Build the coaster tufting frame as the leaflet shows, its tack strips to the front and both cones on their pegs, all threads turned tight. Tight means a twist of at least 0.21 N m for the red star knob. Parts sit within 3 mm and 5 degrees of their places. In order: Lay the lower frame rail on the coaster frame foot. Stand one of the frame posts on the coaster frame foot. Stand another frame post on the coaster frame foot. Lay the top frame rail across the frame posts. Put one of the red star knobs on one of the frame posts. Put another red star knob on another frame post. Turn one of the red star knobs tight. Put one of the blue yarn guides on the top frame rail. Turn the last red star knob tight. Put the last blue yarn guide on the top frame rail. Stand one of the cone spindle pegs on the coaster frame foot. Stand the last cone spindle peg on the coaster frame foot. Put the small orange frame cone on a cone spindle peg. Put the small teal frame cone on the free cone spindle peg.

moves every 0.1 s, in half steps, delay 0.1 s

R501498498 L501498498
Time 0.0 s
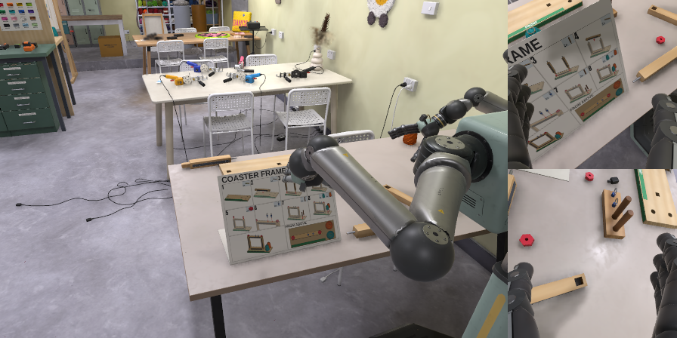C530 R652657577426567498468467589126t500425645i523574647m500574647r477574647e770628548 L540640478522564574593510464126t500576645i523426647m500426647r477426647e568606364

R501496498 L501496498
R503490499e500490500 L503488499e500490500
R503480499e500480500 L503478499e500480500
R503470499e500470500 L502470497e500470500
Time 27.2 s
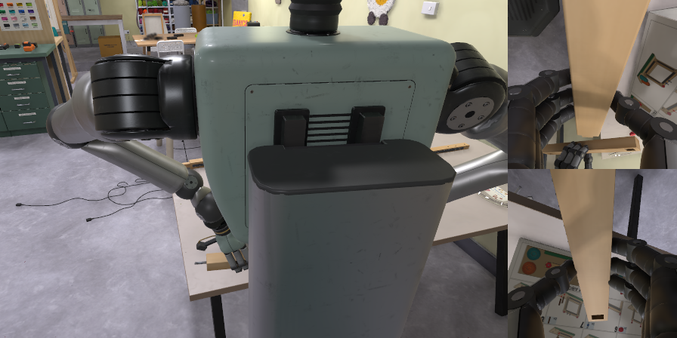C530 R557684448479590538427511432030t500476644i523524646m500524646r477524646e645582410 L488683439536591521486484598031t500524644i523476647m500476647r477476647e399575425

B486548492
B487544493
B489539493
B490533494
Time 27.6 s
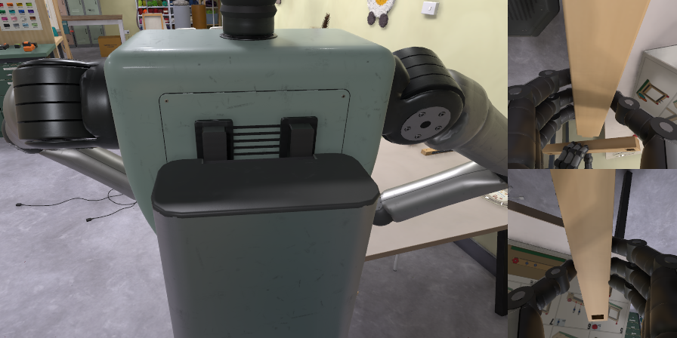C530 R539684438480590538426511434030t500476644i523524646m500524646r477524646e626582398 L470683431537591520488484598031t500524644i523476647m500476647r477476647e381575419

B492528495
B494521497
B495515498
B497509498
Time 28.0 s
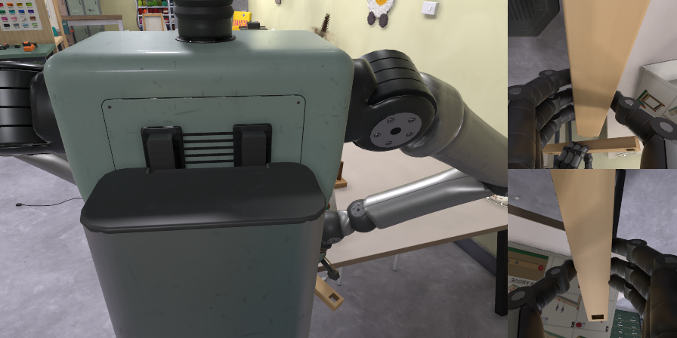C530 R529684433480590539425512435030t500476644i523524646m500524646r477524646e614582391 L460683427537591519489484598031t500524644i523476647m500476647r477476647e370575416

B499505499
B502507499
B504516498
B506528497
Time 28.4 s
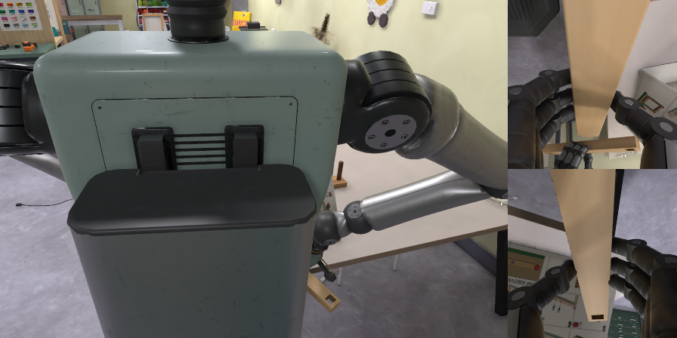C530 R527684433480590539425511435030t500476644i523524646m500524646r477524646e611582390 L458683426537591519490484598031t500524644i523476647m500476647r477476647e366575416

B509540496
B511549495
B513556494
B514560493
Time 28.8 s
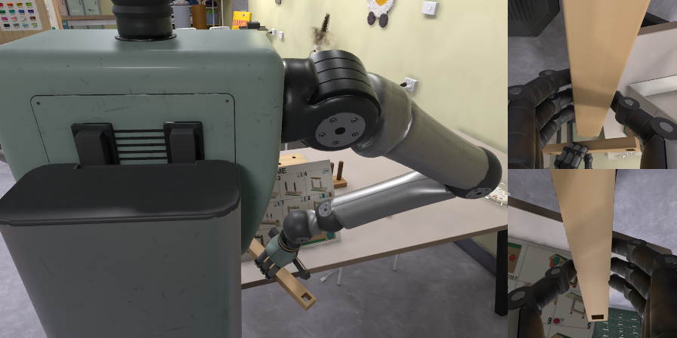C530 R509684435481590539424511436030t500476644i523524646m500524646r477524646e595582391 L439683429537591518491484598031t500524644i523476647m500476647r477476647e350575419

B515563492
B514564492
B514561493
B513557494
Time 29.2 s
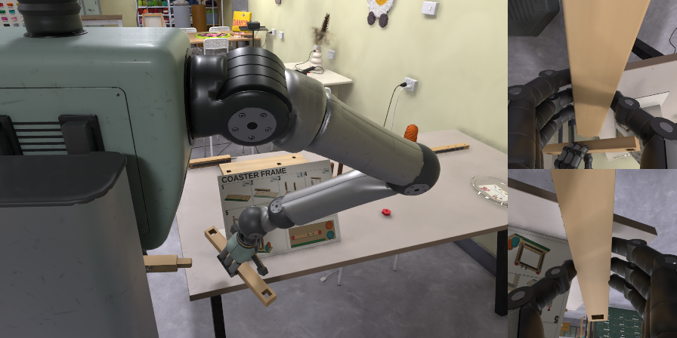C530 R483684438481590539422511438030t500476644i523524646m500524646r477524646e569582392 L414683435538591518494484598031t500524644i523476647m500476647r477476647e325575426

B512553494
B510546495
B508535496
B506525497
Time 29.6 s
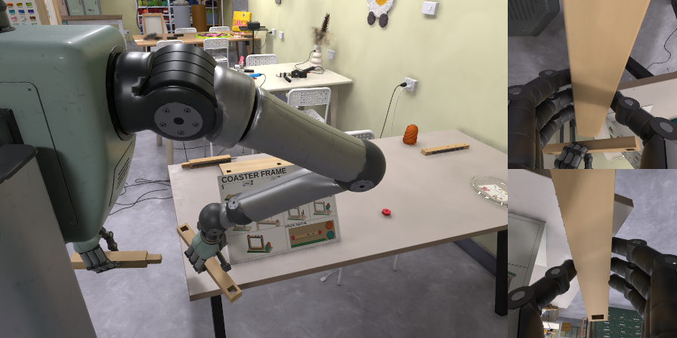C530 R462684441483590540421512439030t500476644i523524646m500524646r477524646e546582394 L392683439538591517495484599031t500524644i523476647m500476647r477476647e303575432

B503515498
B503506499
B508506499
B518514498
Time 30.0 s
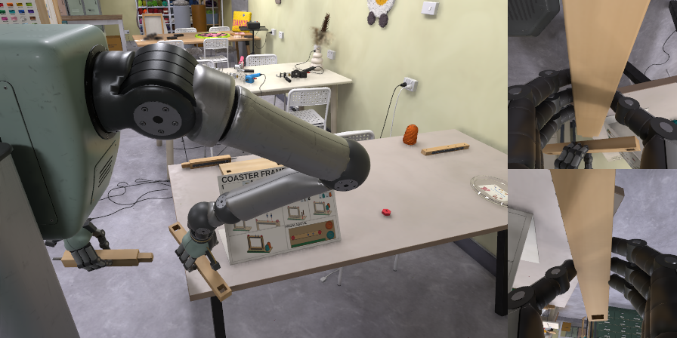C530 R457684442483590540421511440030t500476644i523524646m500524646r477524646e539582395 L388683440538591517496483599031t500524644i523476647m500476647r477476647e296575435

B528523496
B536530495
B543535495
B547538494
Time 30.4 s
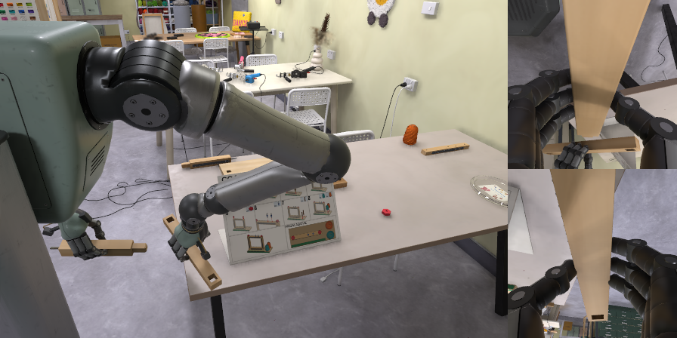C530 R448684455483590540420511441030t500476644i523524646m500524646r477524646e530582404 L378683453538591516497483599031t500524644i523476647m500476647r477476647e288575446

B548539494
B548540493
B545536494
B542533495
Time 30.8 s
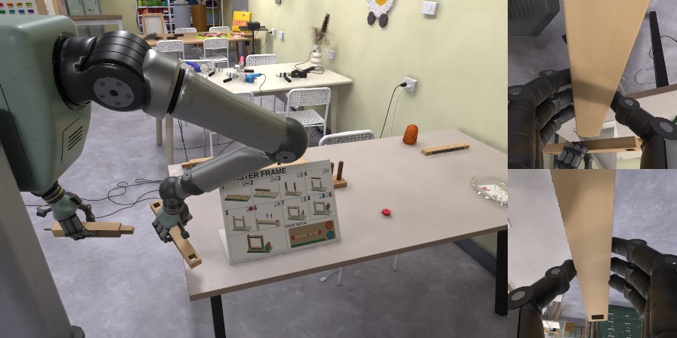C530 R432684475484590540419511442030t500476644i523524646m500524646r477524646e513582422 L362683475539591516499484599031t500524644i523476647m500476647r477476647e272575469

B535528496
B527522496
B517514497
B508507499
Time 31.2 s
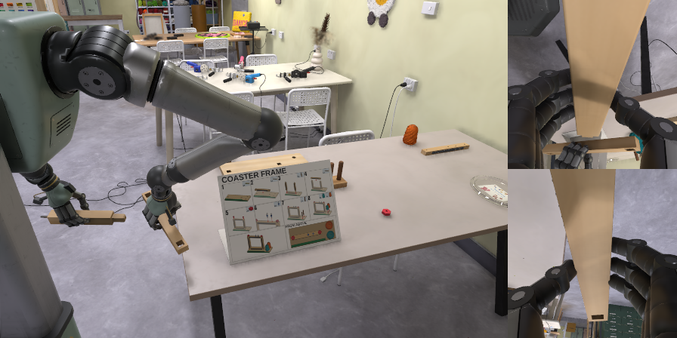C530 R421684489484590540419511443030t500476644i523524646m500524646r477524646e501582436 L351683489539591515500484599031t500524644i523476647m500476647r477476647e260575486

R505498493502500500500 B505502500
B510502499
B519504497
B527507495
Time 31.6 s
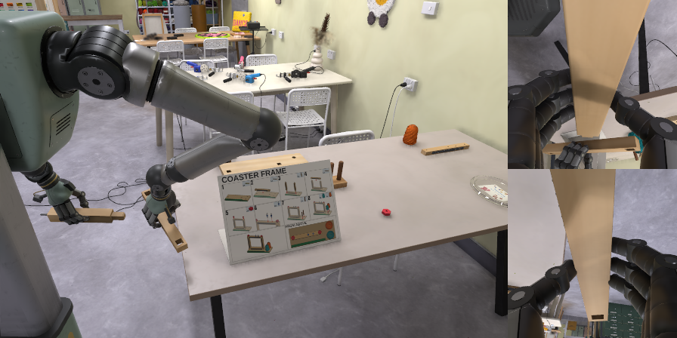C530 R421683490484590541418512444030t500476644i523524646m500524646r477524646e499582439 L351682491539591515500483599031t500524644i523476647m500476647r477476647e259575491

B536509494
B542510494
B548511493
B551512492
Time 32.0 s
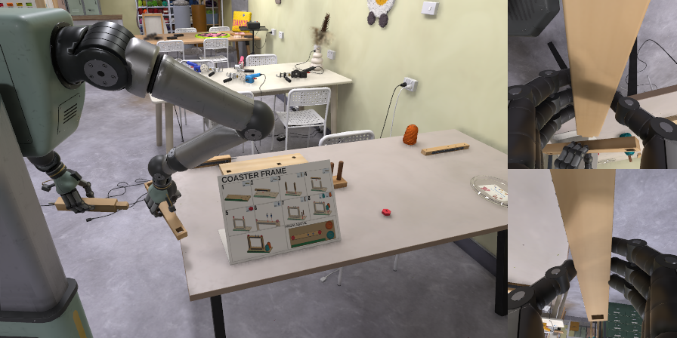C530 R418684507485590541417512445030t500476644i523524646m500524646r477524646e497582452 L349683510539591514502484599031t500524644i523476647m500476647r477476647e257575507

B555513492
B556513492
B557513491
B556513491
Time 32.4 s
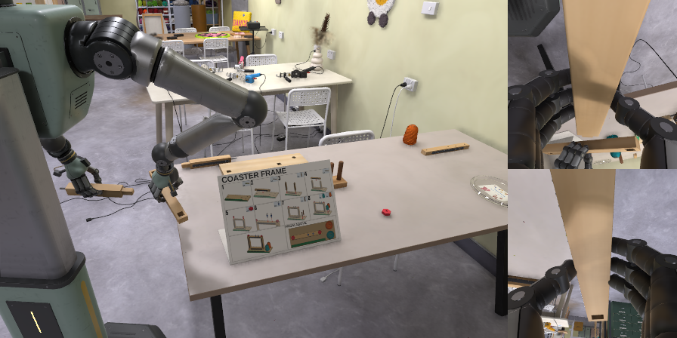C530 R416684530486590542416512447030t500476644i523524646m500524646r477524646e493582473 L346683534539591513505484599031t500524644i523476647m500476647r477476647e255575533

B554513492
B550512492
B546510493
B541509494
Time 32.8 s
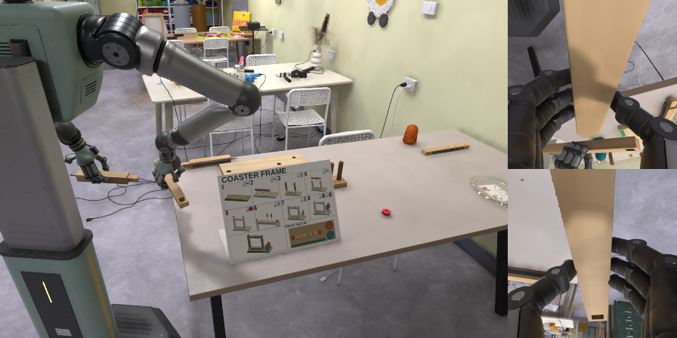C530 R414684552487590542415512449030t500476644i523524646m500524646r477524646e489582493 L345683558540591512507484598031t500524644i523476647m500476647r477476647e253575560

B533508495
B526506496
B519504497
B510503498
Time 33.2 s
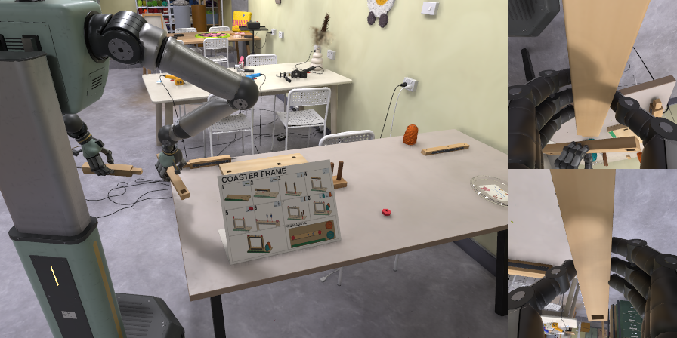C530 R413684565488590542414512450030t500476644i523524646m500524646r477524646e488582506 L344683572540591512509484598031t500524644i523476647m500476647r477476647e252575577

B506502499
B510501498
B522501496
B534503494
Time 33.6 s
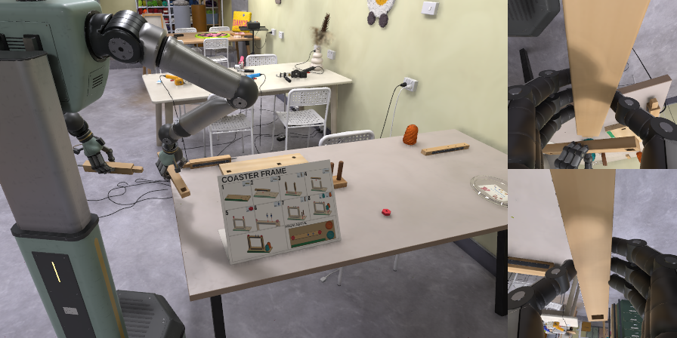C530 R414683568488590543414512451030t500476644i523524646m500524646r477524646e487582510 L344682575540591512509483598031t500524644i523476647m500476647r477476647e252575582

B542504492
B548504490
B551504490
B549504491
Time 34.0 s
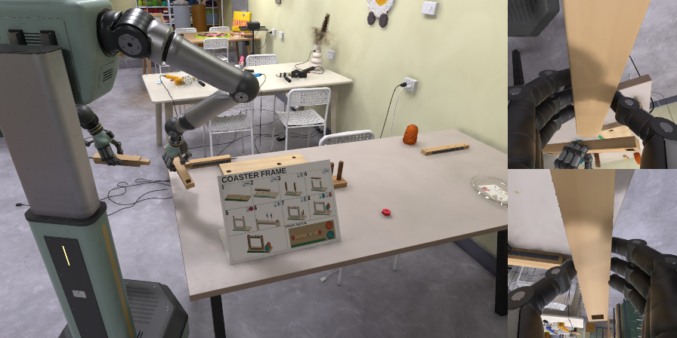C530 R416684587489590542412512453030t500476644i523524646m500524646r477524646e488582524 L347683596540591510512484598031t500524644i523476647m500476647r477476647e255575602

B543503492
B534503493
B524502495
B513501497
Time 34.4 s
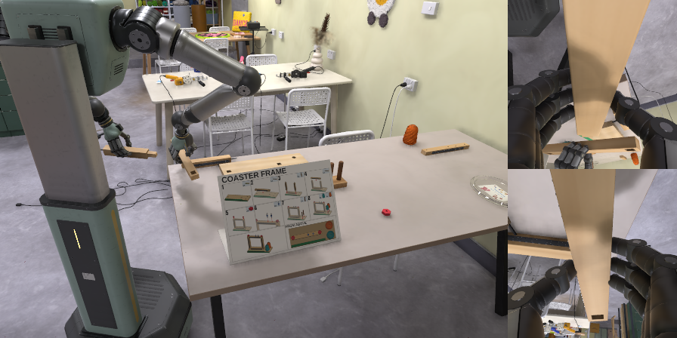C530 R419684603490590542411511455030t500476644i523524646m500524646r477524646e490582540 L350683614540591509514484598031t500524644i523476647m500476647r477476647e258575623

L498496494
hold
hold
hold
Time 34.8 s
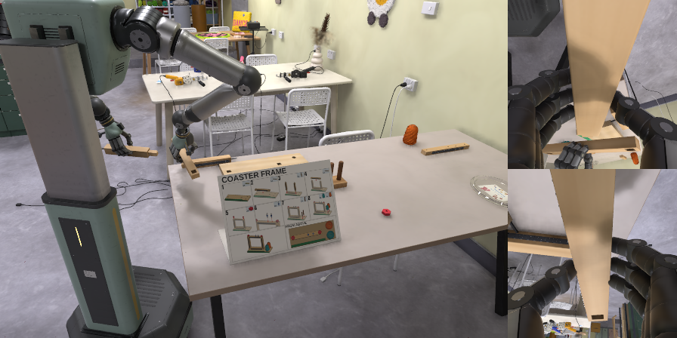C530 R419684604490590543411512456030t500476644i523524646m500524646r477524646e490582542 L351682615541591509514483598031t500524644i523476647m500476647r477476647e259575627

hold
R536506519496522504500
R573512533494548508500 L498498498
R591514540492570512500
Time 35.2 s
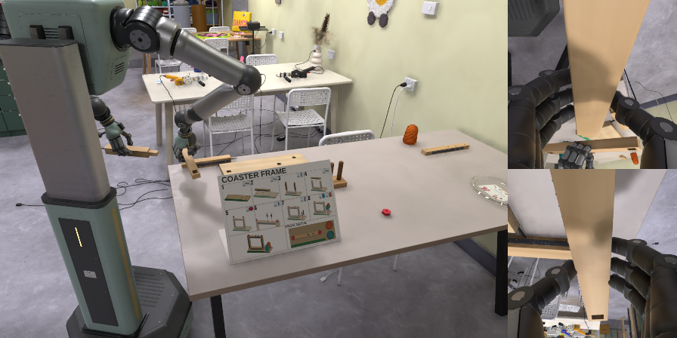C530 R425685607493590542407509466030t500476644i523524646m500524646r477524646e490581542 L351683615541591509514484598031t500524644i523476647m500476647r477476647e259575627

R595516542490584514500
R591516544490590514500
R585514544490592512500
R583512542492592508500
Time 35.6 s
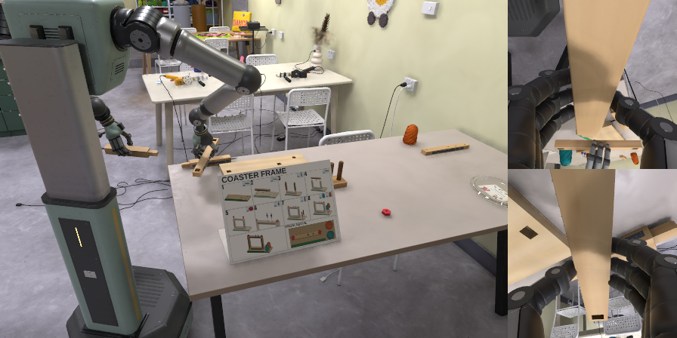C530 R445689617509593535404499527030t500476644i523524646m500524646r477524646e490581544 L351683615541591509514484598031t500524644i523476647m500476647r477476647e259575627

R585512542492592506500
R587514542492590506500e469534553
R589514546490586504500
R579512542492566502500
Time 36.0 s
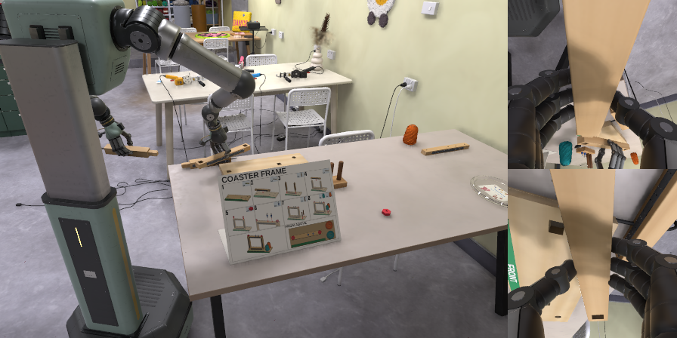C530 R465692626523596518443498582030t500476644i523524646m500524646r477524646e485588552 L351683615541591509514484598031t500524644i523476647m500476647r477476647e259575627

R559508529494544502500m500487497r500488497
R536502515498524500500
hold
hold
